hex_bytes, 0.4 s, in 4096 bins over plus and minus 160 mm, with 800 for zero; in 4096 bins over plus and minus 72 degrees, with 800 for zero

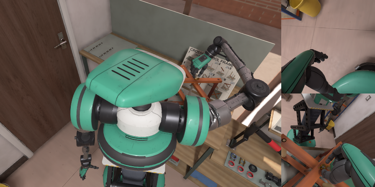R 381 672 753, 7 100 5, -92 9 -39, 9, tips 16 29 124, 16 63 125, 6 44 74, -9 41 66, -22 39 59. L -303 1384 400, 47 88 -1, 84 -45 29, 96, tips 15 12 123, 21 -106 124, 4 -106 125, -13 -107 122, -28 -104 102. Base. Camera 1829, 4 75 66, 100 -6 0

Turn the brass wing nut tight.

80880787C80982495BF337FF8028077F081E8068048018047FE7FF7FF80B8007FF800800800800800800000800800800800800800800800800800800800800800800800800800
